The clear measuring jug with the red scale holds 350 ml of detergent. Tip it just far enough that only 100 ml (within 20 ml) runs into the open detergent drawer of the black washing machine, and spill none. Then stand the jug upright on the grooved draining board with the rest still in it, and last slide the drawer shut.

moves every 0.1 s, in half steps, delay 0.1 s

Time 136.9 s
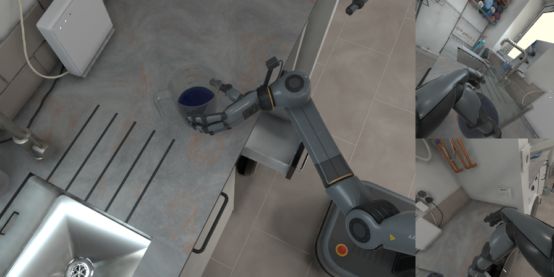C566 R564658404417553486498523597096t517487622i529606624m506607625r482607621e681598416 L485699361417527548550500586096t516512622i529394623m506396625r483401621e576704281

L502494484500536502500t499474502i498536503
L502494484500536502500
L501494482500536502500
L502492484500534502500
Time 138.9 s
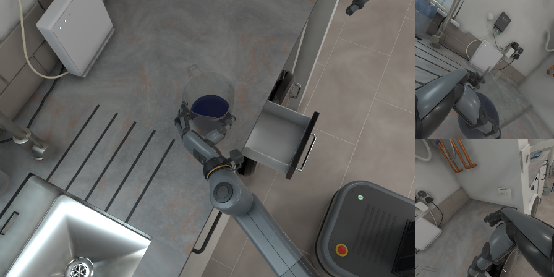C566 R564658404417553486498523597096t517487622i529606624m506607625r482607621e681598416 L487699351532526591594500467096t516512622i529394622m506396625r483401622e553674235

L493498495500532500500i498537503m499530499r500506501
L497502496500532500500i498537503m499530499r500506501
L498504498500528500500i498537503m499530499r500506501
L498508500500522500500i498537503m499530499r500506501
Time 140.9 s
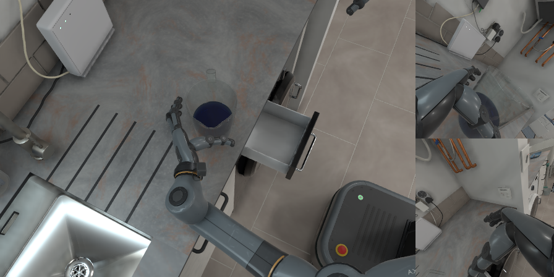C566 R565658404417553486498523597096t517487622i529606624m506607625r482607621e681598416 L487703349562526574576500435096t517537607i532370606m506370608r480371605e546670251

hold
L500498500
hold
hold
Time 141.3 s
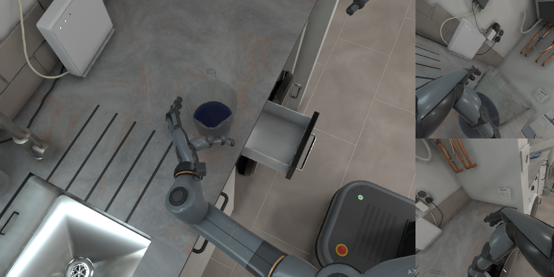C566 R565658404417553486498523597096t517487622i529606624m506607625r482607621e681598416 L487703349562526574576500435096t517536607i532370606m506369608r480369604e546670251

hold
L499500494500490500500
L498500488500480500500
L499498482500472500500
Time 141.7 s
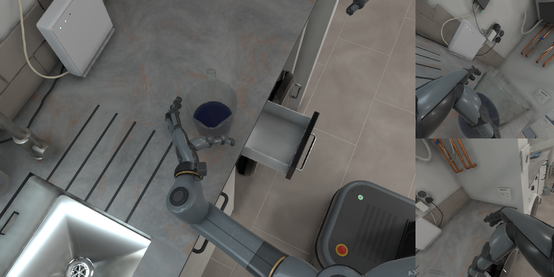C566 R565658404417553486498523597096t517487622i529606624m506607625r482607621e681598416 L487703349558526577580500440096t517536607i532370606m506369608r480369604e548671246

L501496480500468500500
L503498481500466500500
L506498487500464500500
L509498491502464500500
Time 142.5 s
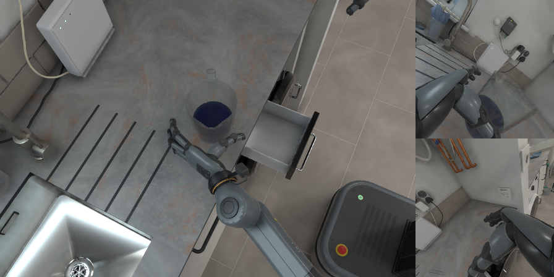C566 R565658404417553486498523597096t517487622i529606624m506607625r482607621e681598416 L488703344513526596599500487096t517536607i532370606m506369607r480369604e566685228

L512502496502464500500
L512502500500464500500
L514502502500464502500
L515500504502464502500
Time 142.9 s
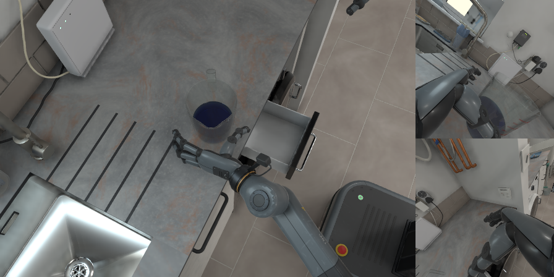C566 R565658404417553486498523597096t517487622i529606624m506607625r482607621e681598416 L490703343486527595599500515096t517536607i532370606m506369607r480369604e579701234

L513502506502464500500
L513502508500464500500
L515500508500464500500e548538568
L514500510502464500500e542528567
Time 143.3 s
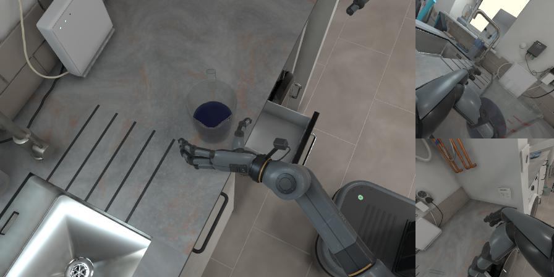C566 R565658404417553486498523597096t517487622i529606624m506607625r482607621e681598416 L492703343460527588591500541096t517536607i532370606m506369607r480369604e591712248

L514502512502464500500e534520566
L512502514500466500500e516512556
L510500517500466502500e494502545
L508500517502464502500e482496541
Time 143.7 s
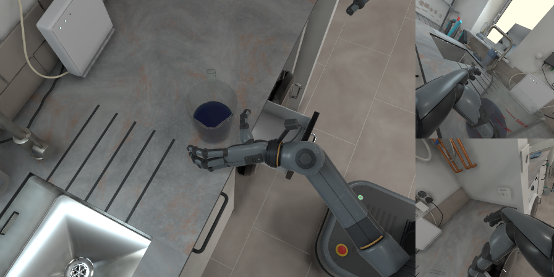C566 R565658404417553486498523597096t517487622i529606624m506607625r482607621e681598416 L494703344438527574576500565096t517536607i532370606m506369607r480369604e595714260

L506500515502464500500e476494546
L506500513500466500500e483494553
L506500515500468500500
L506500513500470500500
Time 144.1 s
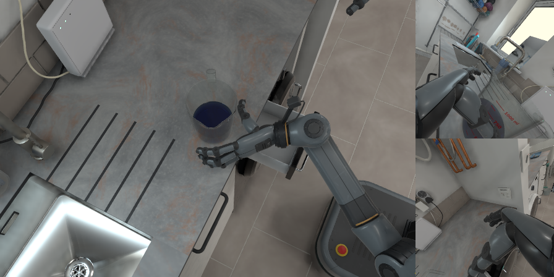C566 R565658404417553486498523597096t517487622i529606624m506607625r482607621e681598416 L494703347420526554556500583096t517536607i532370606m506369607r480369604e592713272

L504498512500472500500
L503500508500480500500
L503500506500486500500
L501500504500492500500
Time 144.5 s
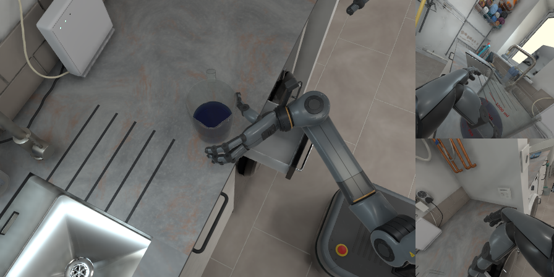C566 R565658404417553486498523597096t517487622i529606624m506607625r482607621e681598416 L495703348411526539540500592096t517536607i532370606m506369607r480369604e591711281

hold
L500500500
hold
L498500502
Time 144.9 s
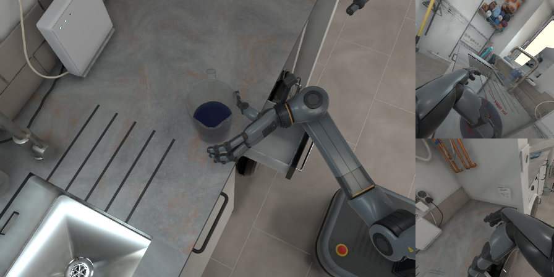C566 R565658404417553486498523597096t517487622i529606624m506607625r482607621e681598416 L495703349410526536538501593096t517536607i532370606m506369607r480369604e591711282

L492500513
L485502524
L487502524e480486517
L490500518e479488509
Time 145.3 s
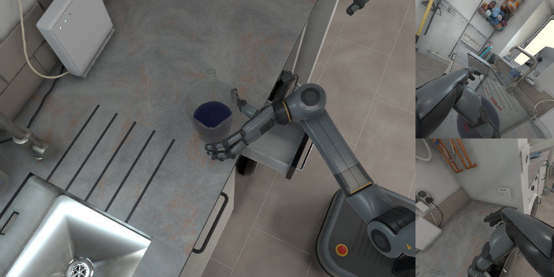C566 R565658404417553486498523597096t517487622i529606624m506607625r482607621e681598416 L493703352410526536538501593096t517536607i532370606m506369607r480369604e588709285

Le486494504
L498500500
hold
hold
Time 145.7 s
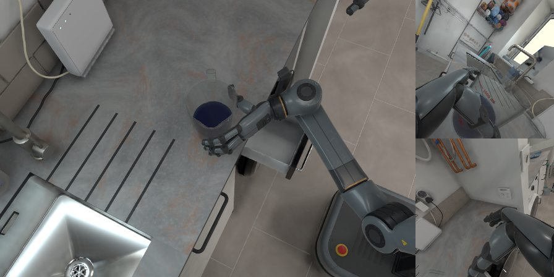C566 R565658404417553486498523597096t517487622i529606624m506607625r482607621e681598416 L492703354411526536538501593096t517536607i532370606m506369607r480369604e586708285

Lt500498501i500503503m500502503r500503503
Lt500496502i499505504m500505504r501505504
Lm500505504r501505504
Lt499496504i499504504m500506504r501505504
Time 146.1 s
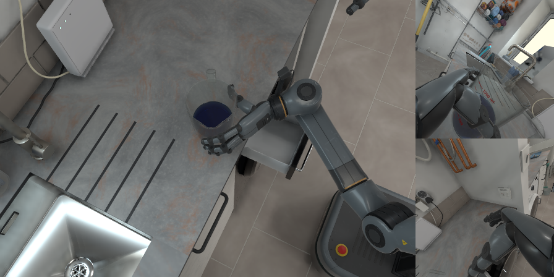C566 R565658404417553486498523597096t517487622i529606624m506607625r482607621e681598416 L492703354411526537538501593096t517534608i531374609m506372611r480373607e586708285

Lt499496505i500503503m500505504r500504504
Lt500496505i500504503m500504504r500504504
Lt500495504i499505504m500504504r501505504
Li499505504m500505504r501506504
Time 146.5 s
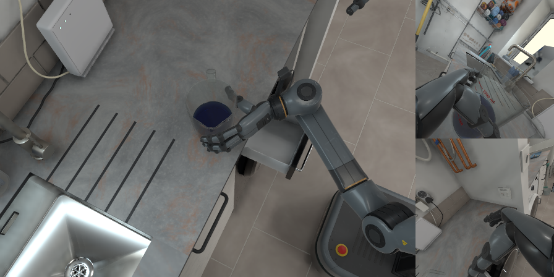C566 R565658404417553486498523597096t517487622i529606624m506607625r482607621e681598416 L492703354411526537538501593096t517529614i531378613m506378615r480378612e586708285

Lt500497502i500499500m500506504r501506504
Lt500498501m500506504r501505504
Lt500498500m500506503r501505503
Lt500498500m500506503r501506503
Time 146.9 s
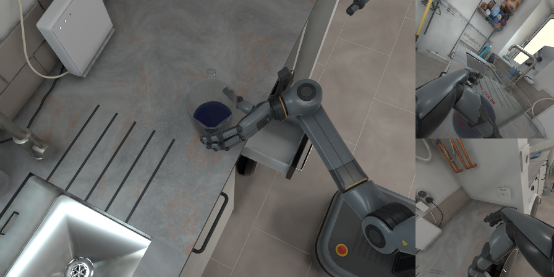C566 R565658404417553486498523597096t517487622i529606624m506607625r482607621e681598416 L492703354411526536538501593096t517525617i531378614m506385620r481385617e586708285

Lt500497501m500505503r501506503
Lt500495502m500504503r501505503
Lm500499500r500504502
Lm500499499r500505501
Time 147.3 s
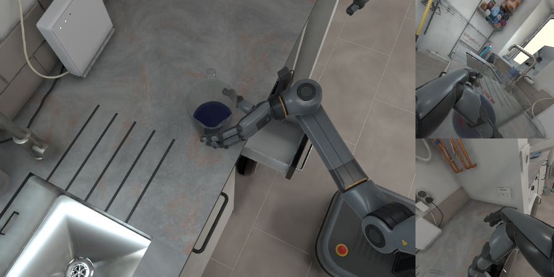C566 R565658404417553486498523597096t517487622i529606624m506607625r482607621e681598416 L492703354411526536538501593096t517520618i531378613m506390624r482392621e586708285

Lt500497502r500505500
Lt500497502r500499500
Lt500496502r500499500
Lt500487503i499509504m500505501r500497499
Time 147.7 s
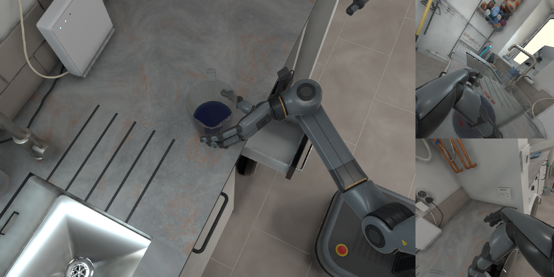C566 R565658404417553486498523597096t517487622i529606624m506607625r482607621e681598416 L492703354411526537538501592096t517518619i531378613m506389623r482392620e586708285

Lt500471505i499517507m500510502r500500499
Lt501459503i499523508m500515502r500503501
Li499520507r500505501
Li499517506m500514502r500504501
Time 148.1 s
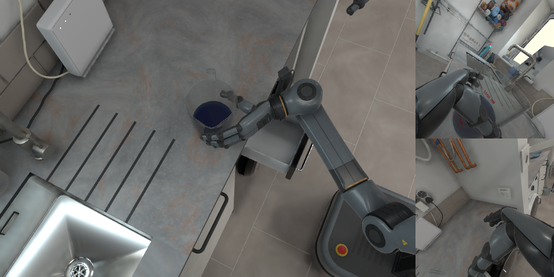C566 R565658404417553486498523597096t517487622i529606624m506607625r482607621e681598416 L492703354411526537538500592096t516513621i530384616m506391623r482392620e586708285

Li500516506r500498499
Lt502461503i500516506
Li500516506r500498500
L500498498i500516506r500504501
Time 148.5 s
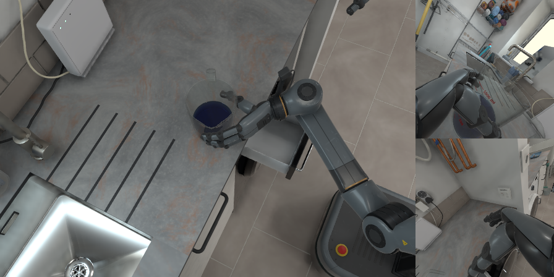C566 R565658404417553486498523597096t517487622i529606624m506607625r482607621e681598416 L492703354411526537538500592096t516512621i530384616m506391623r482391619e586708285

L504490501i500516506
L510478503500502500500i500516506r500505501
L521468505502506500500i500516506m500515502r500503501
L529466506502512500500t505462502i500516506
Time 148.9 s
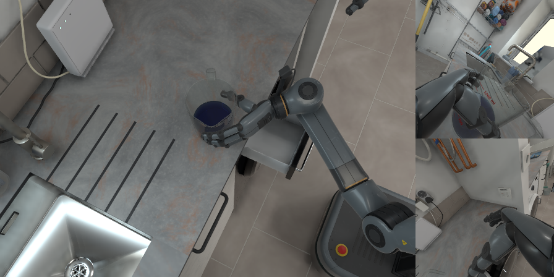C566 R564658404417553486498523597096t517487622i529606624m506607625r482607621e681598416 L493700354411526538539500592096t514512621i530384616m506390623r482392619e587709285

L531474506502518498500i500516506
L529484504502522498500t506463502i500516506m499516502r500505502
L529492506504526497500i500517506m499517502r500505502
L531496506504530497500i500517506m499517502r500505502
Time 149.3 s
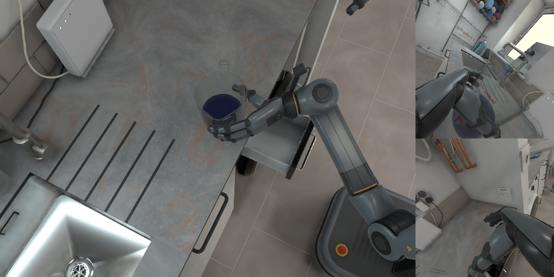C566 R565658404417553486498523597096t517487622i529606624m506607625r482607621e681598416 L500696356418527551552497585096t516511622i530383615m506390623r482391620e592712279

L533494507504532497500i500517506m499517502r500506502
L537492507506534497500i500516506m499517502r500506502e500508441
L538494509505536495500i500516506m499517502r500505502e484502432
L538496509505538495500i500516506m499517502r500505501
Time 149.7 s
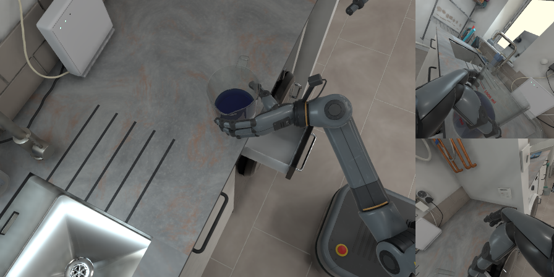C566 R565658404417553486498523597096t517487622i529606624m506607625r482607621e681598416 L508695359435527571572493569096t517511622i530383615m506390623r482392620e592714266

L538496509505536495500i500516506m499517502r499503501e516506453
L538494509503536495500i500516506m499517502r499503501e516504457
L536494509504536497500i500516506m499517502r500506502e504498455
L536494509506538497500i500516506m499517502r500506502e493492450
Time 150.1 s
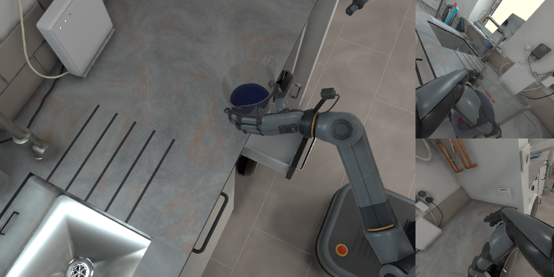C566 R565658404417553486498523597096t517487622i529606624m506607625r482607621e681598416 L517695362458526587588487546096t517511622i530383615m506389623r482391620e594714256

L536496509505538495500i500516506m499517502r499505501e487488449
L536496509505536495500i500516506m499517502r499504501e481484452
L536496511505536495500i500516506m499517502r499504501e473480453
L536494513503536495500i500516506m499517502r499507502e467476454
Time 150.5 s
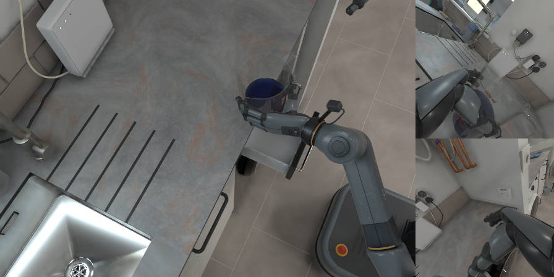C566 R564658404417553486498523597096t517487622i529606624m506607625r482607621e681598416 L526695364485523596597483519096t517511622i530383615m506389623r482391620e590711246

L536494513503536495500i500516506m499517502r499507502e462470457
L536496511505538495500i500516506m499517502r499507502e455464456
L535500507505536493500i500516506m499517502r499506502e453458456
L537504505505534489500i500516506m499517502r499506502e452452458
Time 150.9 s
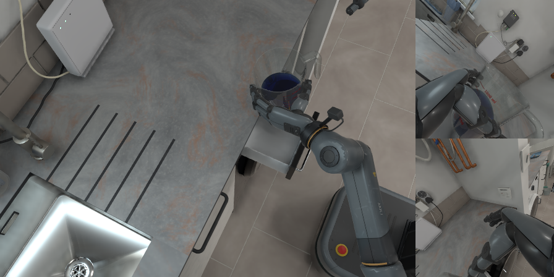C566 R565658404417553486498523597096t517487622i529606624m506607625r482607621e681598416 L535694367514519597597479490096t517511622i530383615m506390623r482392620e581703236

L535520493501530482500t503464502i500516506m499518502r499506502
L534532481500526474500i500516506m499518502r499505501
L533538475498524470500i500516506m499518502r499505501
L535540475498522470500t504464502i500515506m499518502r499505502
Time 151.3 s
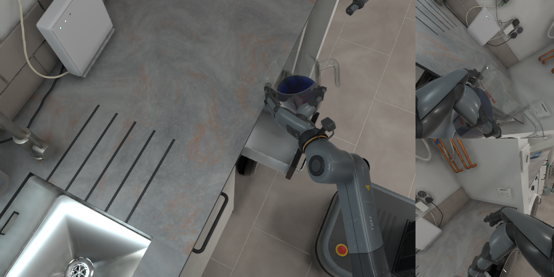C566 R565658404417553486498523597096t517487622i529606624m506607625r482607621e681598416 L544699365537513592588464469096t517511622i530383615m506390623r482391620e573691226

L533540475498522470500i501515506m499518502r499507502
L533540475498522470500i501515506m499518502r499508502
L531536477498520472500i501516506m499518502r499505501
L529534478496518474500i501516506m499518502r499506502
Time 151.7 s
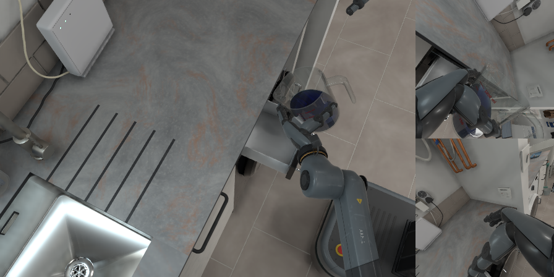C566 R565658404417553486498523597096t517487622i529606624m506607625r482607621e681598416 L553708359554503584571445456096t517511622i530383615m506390623r482392620e564676222

L525532480497516478500i501515506m499518502r499507502
L520528483497514480500t503465502i501515506m499518502r499507502e438406535
L514524484497512482500i501515506m499518502r499506502
L512520486498510486500i501515506m499518502r499506502
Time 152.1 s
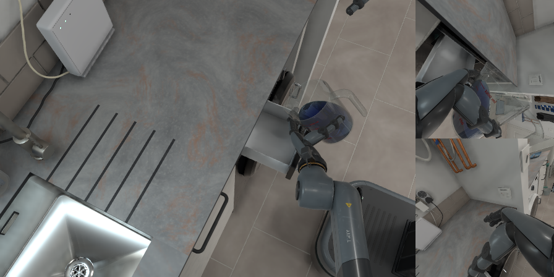C566 R565658404417553486498523597096t517487622i529606624m506607625r482607621e681598416 L559714355563494577556434450096t517511622i530383615m506390623r482392620e552657228

L513516490498510488500i501515506m499518502r499506502
L511510492499508490500i501515506m499518502r499505502
L505504495i501515506m499518502r499505501
Li501515506m499518502r499504501
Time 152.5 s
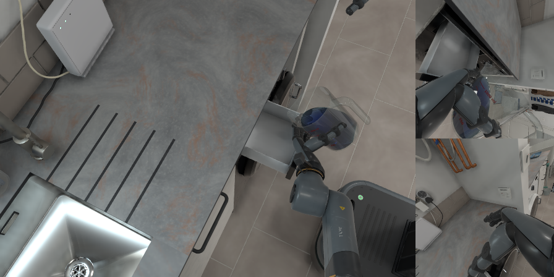C566 R565658404417553486498523597096t517487622i529606624m506607625r482607621e681598416 L561718352567489574547429447096t517511622i530383615m506389623r482391620e548652232

Li501515506m499518502r499504501
Li501515506m499518502r499507502
L502500500500500498500i501515506m499518502r499507502
L500502500497500492500i501515506m499518502r499507502
